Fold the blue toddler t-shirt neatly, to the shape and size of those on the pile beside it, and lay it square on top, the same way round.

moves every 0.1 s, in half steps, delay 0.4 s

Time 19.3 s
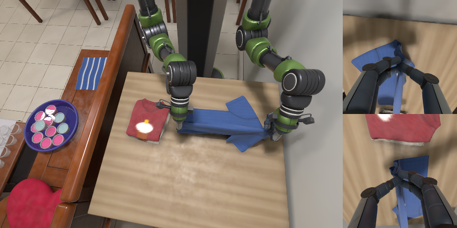C567 R496671314500600499515501599000t500495641i512506644m488506644e470649406 L579671302500600500483500401000t500505641i512494644m488494644e570652396

R503472530 L503470530
R503474528 L503472528
R503476528 L503474528
R503476526 L503478526
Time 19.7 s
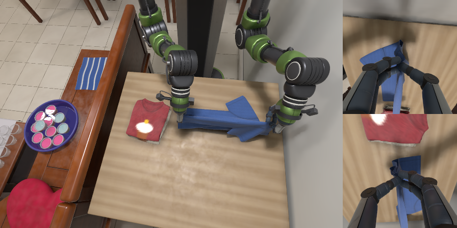C567 R496666319500600499515501599000t500495641i512506644m488506644e470650408 L579666307500600500483500401000t500505641i512494644m488494644e570653399

R501478524 L503480524
L503484516
L500490510
hold
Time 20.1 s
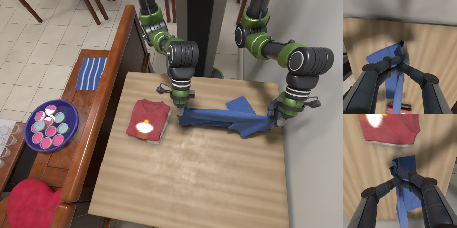C567 R497663323500600500515500599000t500495641i512506644m488506644e470650410 L580663311500600500483500401000t500505641i512494644m488494644e570653400

R500498502
hold
hold
hold
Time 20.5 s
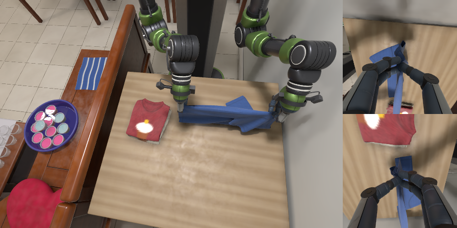C567 R497661325500600500515500599000t500495641i512506644m488506644e470650410 L580661313500600500483500401000t500505641i512494644m488494644e570653401

hold
hold
hold
hold
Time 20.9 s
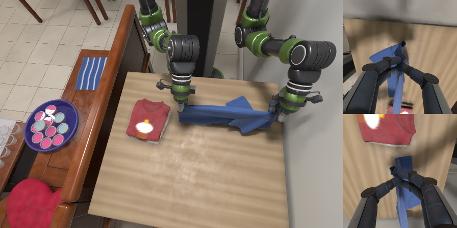C567 R497661325500600500515500599000t500495641i512506644m488506644e470650410 L580661313500600500483500401000t500505641i512494644m488494644e570653401

hold
R498500502
R498506502502500500500 L500504502
R498512502 L500512502502500500500
R498518502504500500500 L498518502504500500500
R498518502504500500500 L498520502506500500500
R498518502504500500500 L498518500
R500518502504500500500 L500518500504500500500
R500516500506500498500 L500516500504500498500
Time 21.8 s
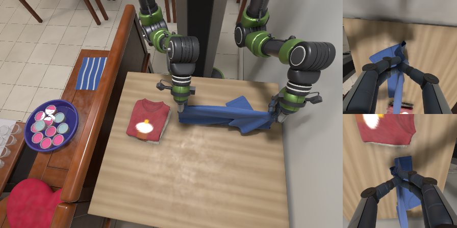C567 R497663325500600501515499599000t500495641i512506644m488506644e470651410 L580663313500600501483501401000t500505641i512494644m488494644e570653401

R498514500506500498500 L500514500506500498500
R498510496506500498500 L498510496506500498500
R496510490506500500500 L498508492506500500500
R495508484506500500500 L495506484506500500500
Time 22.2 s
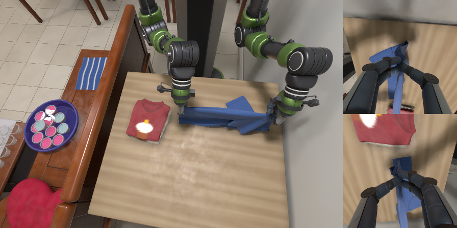C567 R497666325500600504515496599000t500495641i512506644m488506644e470651410 L580666312501600504483504402000t500505641i512494644m488494644e570653401

R495506478506500500500 L495506478506500500500
R495506474508500500500 L495506472508500498500
R495504470508500498500 L495504470508500498500
R493506470508500498500 L495506470508500498500
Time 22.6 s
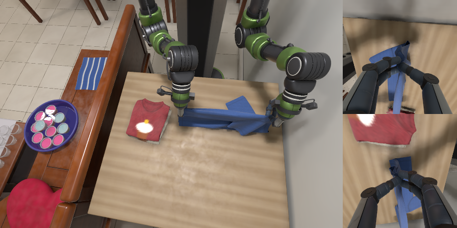C567 R497668323501600507515493599000t500495641i512506644m488506644e470650408 L580668311501600507483507402000t500505641i512493644m488494644e570653399

R493508470506500498500 L495506472506500500500
R495510474506500500500 L495510474506500500500
R495512476506500500500 L495512478506500500500
R495516480506500500500 L495516480506500500500
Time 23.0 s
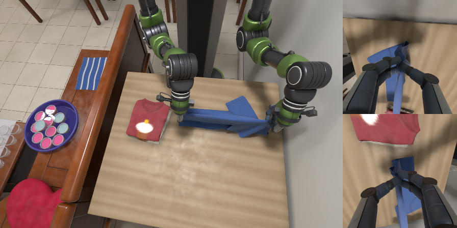C567 R496669319502599512515488598000t500495641i512506644m488506644e471648403 L579669306502599512483512402000t500505641i512494644m488494644e571652392

R495518480506500498500 L495518480506500500500
R495520480506500498500 L495520480506500498500
R495522480506500498500 L497522480506500498500
R495524482506500500500 L497522480506502498500
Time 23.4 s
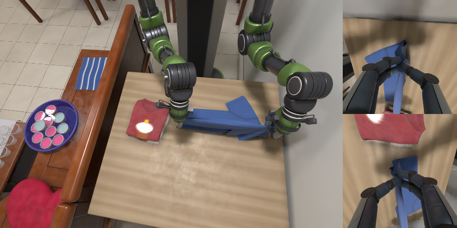C567 R496672314502599516515484598000t500495641i512506644m488506644e472647398 L579672302502599516483516403000t500505641i512494644m488494644e571651387

R495524482506500500500 L497522480506502500500
R495524482506500500500 L495524482506500500500
R495526480506500498500 L495524480506500500500
R495524480506500498500 L495524480506500498500
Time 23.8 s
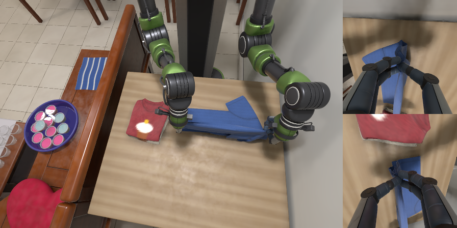C567 R495675311503598520515480597000t500495641i512506644m488506644e472645395 L578675298503598520483520403000t500505641i512494644m488494644e571650384

R495522482506500498500 L495522482506500498500
R497516488 L497514488
L498506494502500500500
hold
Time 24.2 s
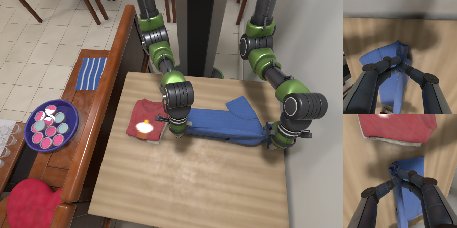C567 R495680307503597524514476596000t500495641i512506644m488506644e472644392 L578680295504597524483524405000t500505641i512494644m488494644e571649380

R498498502500500500500
hold
hold
hold
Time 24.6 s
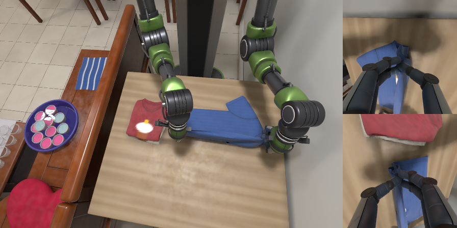C567 R494682306504597525514474596000t500495641i512506644m488506644e472643390 L577681293504597526483526405000t500505641i512494644m488494644e571648378

hold
R500500500 L500500500
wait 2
L500498502
R498498502
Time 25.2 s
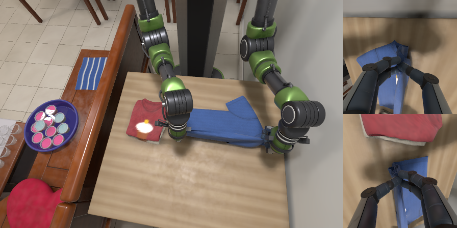C567 R494682306504597526514474596000t500495641i512506644m488506644e472643390 L577681293504597525483526405000t500505641i512493644m488494644e571648378

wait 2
R498506496504500500500 L498506496504500500500
R496516490506500500500 L497514488508500498500
R495522482510500500500 L495522482510500498500
R495524480510500498500 L495522480510500498500
R495522478508500498500 L495522480
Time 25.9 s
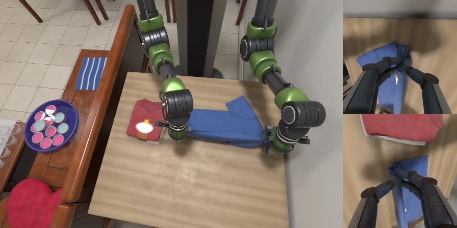C567 R494682305504597526514474595000t500495641i512506644m488506644e472643389 L578682293504597526483526405000t500505641i512493644m488494644e571648378

R495520480506500498500 L495518478506500500500
R495518478504500500500 L495518478504500500500
R495516478504500500500 L495516476504500500500
R495514476 L495514476
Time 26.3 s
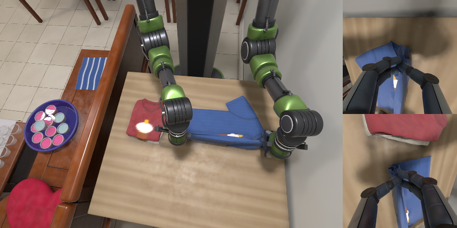C567 R494686302504595531514468594000t500495641i512506644m488506644e473640384 L577685290505595531483532407000t500505641i512494644m488494644e571646373

R495514474502500500500 L495514476504500500500
R495512474502500500500 L495512474
R495512476 L495512474
R495510476 L495510474
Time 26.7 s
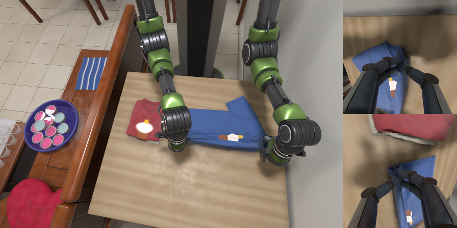C567 R493689298505594534514466593000t500495641i512506644m488506644e473637380 L576689285505594534483535408000t500505641i512494644m488494644e571644368

R493512476 L495510476
R493510476 L495510478
R493510478 L495510478
R495510478 L495510478
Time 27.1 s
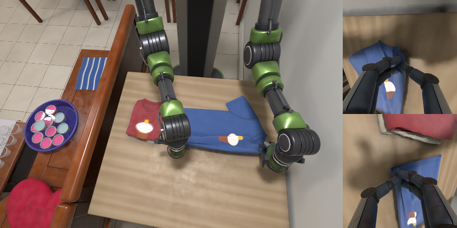C567 R493691294504593535514464592000t500495641i512506644m488506644e473634375 L576691281505593536483536408000t500505641i512494644m488494644e571642364

R495508478 L495508478
R495510480 L497508480
R495508480 L497508480
R495508482 L497506480
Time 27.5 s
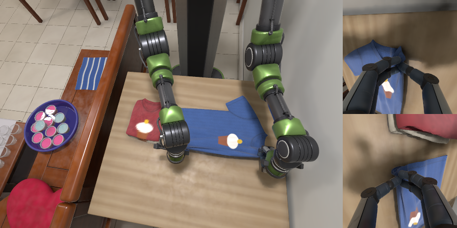C567 R492693289504593535514464592000t500495641i512506644m488506644e474631371 L575693277505593535483536408000t500505641i512494644m488494644e571640360

R495506482 L495506482
R495506482 L495506482
R495506484 L495506484
R495506484 L497506484500502500500
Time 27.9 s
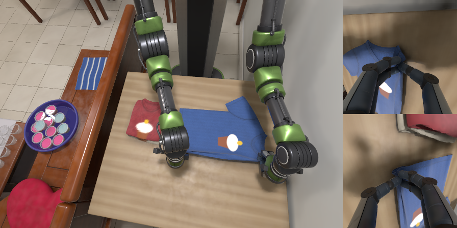C567 R491695286504593535514465592000t500495641i512506644m488506644e474627367 L575695273505593535483536408000t500505641i512494644m488494644e571638357

R497506486 L497506484
R497504486 L497504484
R497504488 L495504488
R496502492 L498502492
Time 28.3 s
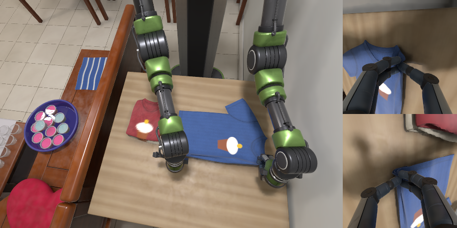C567 R491696283504593535514465592000t500495641i512506644m488506644e474624364 L574696270505593535483536408000t500505641i512493644m488494644e571636354

hold
hold
hold
hold
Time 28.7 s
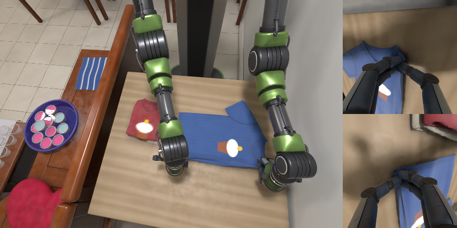C567 R491697280505594535514465592000t500495641i512506644m488506644e474620360 L574697268505593536482536408000t500505641i512493644m488494644e571634351

hold
R498498500 L498496500498500500500
R498496498498500500500t500513494i500489495m500488495 L498494498t500487494i500512495m500511495
R498494496496500500500t500499500i500500499m500500499 L498494496496500500500t500501500i500500499m500500499
R498494496494500500500t500490504i500509502m500508502 L498494494494500500500t500511504i500492502m500491502
R498494496494500500500t500483504i500515502m500515502 L498494494494500500500t500518504i500486502m500485502
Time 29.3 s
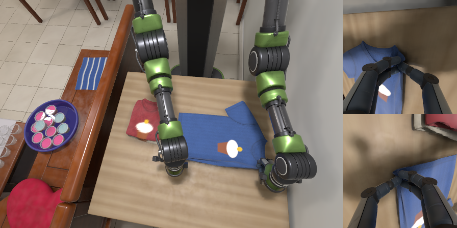C567 R491698280504594535514465593000t500495641i512506644m488506644e474620360 L574697267505593535482536408000t500505641i512493644m488494644e571633351

R498494496494500500500t500487504i500510502m500511502 L498492496494500500500t500514504i500489502m500489503
R498494496494500500500t500488501i500511501m500512501 L498492496494500500500t500512501i500489501m500489501
R498494496t500495500i500505500m500504500 L498494496t500504500i500495500m500495500
R498494496494500500500t500493500i500508500m500507500 L498494494494500500500t500506500i500493500m500493500
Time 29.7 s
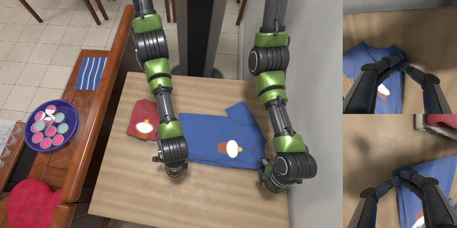C567 R490697279504594533514467593010t500486644i512513645m488513645e474620361 L574697266505594533482533407010t500514644i512487646m488487645e571634351

R496494496t500496500i500504500m500504500 L496494494
R496494496494500500500t500496500i500505500m500505500 L496494496494500500500t500504500i500495500m500495500
R496494496 L496494496
R498494498496500500500t500498500 L498494498496500500500
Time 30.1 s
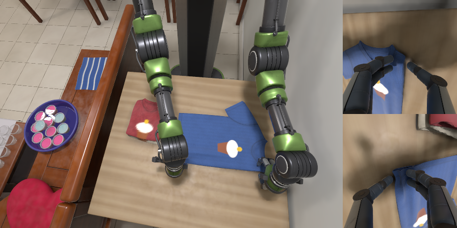C567 R490696277504595529514470594033t500474645i512524646m488524646e474621361 L574696265505595530482530406032t500526645i512476646m488476646e571634352

Lt500501500
hold
hold
hold
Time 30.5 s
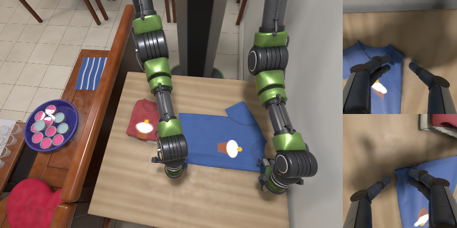C567 R490696276504596527514472595039t500471645i512528646m488528646e474622362 L573695264505596528482528406039t500529645i512472647m488472646e571634352

hold
R498498504
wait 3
R498486504498500500500 L498486504498500500500
R500474506496500500500 L500474504496500502500
R500462508494500502500 L500462506494498502500
R501458512492500502500 L500458510492498502500
R501456516492500502500 L501456514492498500500
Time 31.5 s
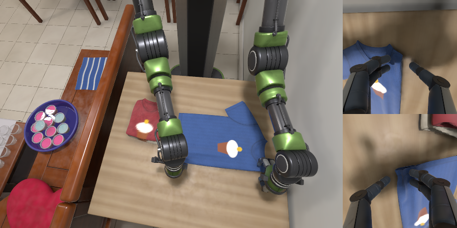C567 R490695276504596527514473595040t500471645i512528646m488528646e474622362 L573695264505596527482528406040t500529645i512472647m488472646e571635352

R501456520492500500500 L501454518492500500500
R501456524492500500500 L501456524492500500500
R503456530490500500500 L503456530490500500500
R504458536490500502500 L504458538490500500500
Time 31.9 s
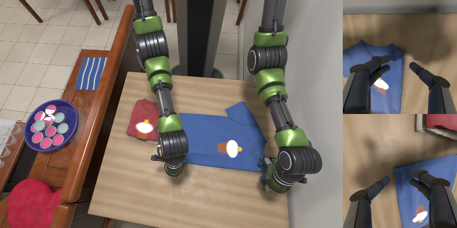C567 R490690277503597524515476596040t500471645i512528646m488528646e474627367 L573690265503597524483524405040t500529645i512472647m488472646e571637355

R506460542490500502500 L504460544490500500500
R506466550490500502500 L504464550490500502500
R509470556490500500500 L507468556490500502500
R509474564490500500500 L507474562490498502500
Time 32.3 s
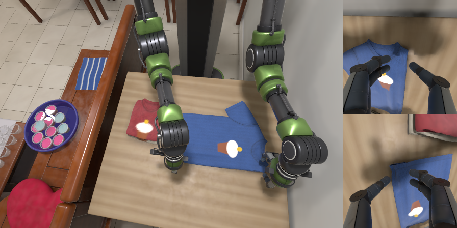C567 R491683281503598518515481597040t500471645i512528646m488528646e473633373 L574683268503598519483519403040t500529645i512472647m488472646e571640361

R509478568490500500500 L507478568490498500500
R510484574492500502500 L510482572490498500500
R512488576492500502500 L510486576490500500500
R512492578492500502500 L510492578492500502500
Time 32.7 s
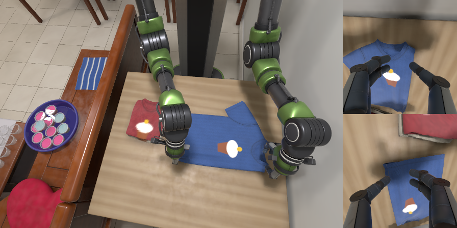C567 R492677289502599511515488598040t500471645i512528646m488528646e473639382 L575677277502599512483512402040t500529645i512472647m488472646e571645370

R512496580492500500500 L510496580492500502500
R512498578492500500500 L510498578492500502500
R512502576492500500500 L510500578492500500500
R512502572 L510502572494500500500
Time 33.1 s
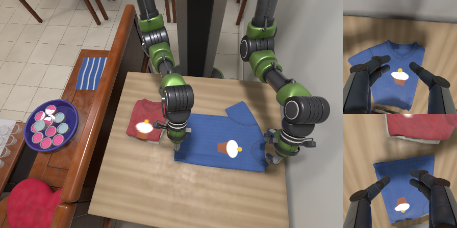C567 R494675301501600506515494599040t500471645i512528646m488528646e472645394 L577675289501600506483506402040t500529645i512472647m488472646e571650383

R509504566494500502500 L507504566496500500500
R506502546 L504502546
R503502526 L501502526498500500500
hold
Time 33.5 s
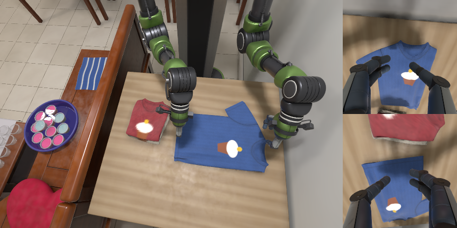C567 R496675313500600501515499599040t500471645i512528646m488528646e470649406 L578675301500600501483501401040t500529645i512472647m488472646e570652396

L500500502
hold
hold
R498510502 L498508502
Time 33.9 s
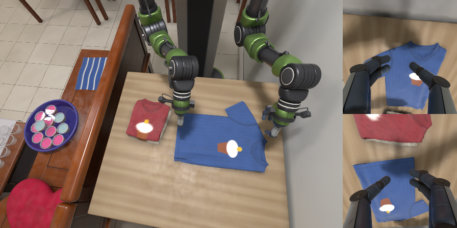C567 R497675319499600500515501599040t500471645i512528646m488528646e469651411 L579675307500600500483500401040t500529645i512472647m488472646e570653403

R498522500 L498520502
R498534500 L496534502500498500500
R498540498 L496540500
R498546498 L494546500
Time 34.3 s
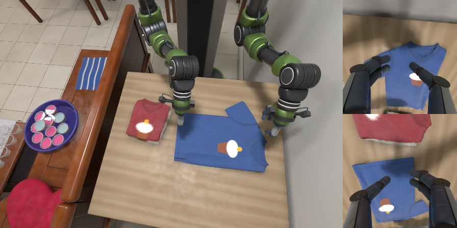C567 R497675319499600500515500599040t500471645i512528646m488528646e469651411 L579675306500600500483500401040t500529645i512472647m488472646e570653402

R498550498 L494550500
R498552500500498500500 L494552502
R498552500 L496552500
R498550498 L496550500500498500500
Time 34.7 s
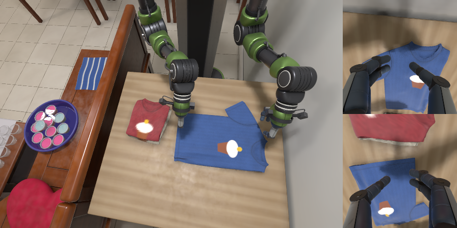C567 R497682318499600500515500599040t500471645i512528646m488528646e468651412 L578682306500600500484500401040t500529645i512472647m488472646e569653404

R498548498 L496546500
R498542500 L496542502
R500536500 L496536502
R500528502 L496528502
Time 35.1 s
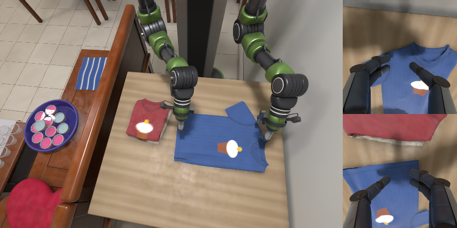C567 R497690318499600500514500599040t500471645i512528646m488528646e468651414 L578689306500600500484500401040t500529645i512472647m488472646e569653407

R500520502 L498520502
R498514502 L498514502
R498510500 L500510502
R498508500 L500508502
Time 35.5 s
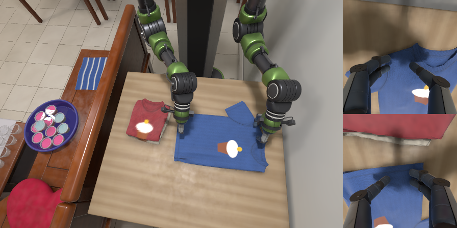C567 R497697318499600500514500599040t500471645i512528646m488528646e467652414 L577697306500600501485501401040t500529645i512472647m488472646e569653408

hold
R500508502
L500506500
Ri500499501
